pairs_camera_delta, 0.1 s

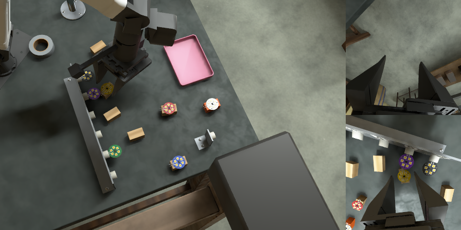R -156 -68 953, -24 52 82, -76 -63 18, 47. L 165 -490 1052, -11 34 93, 41 -84 35, 75. Camera 1717, 6 -35 -94

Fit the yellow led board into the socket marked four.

R: position x=+1 y=+0 z=+0 rotation rx=+0.0 ry=+0.2 rz=-0.1 | L: position x=+0 y=+0 z=+0
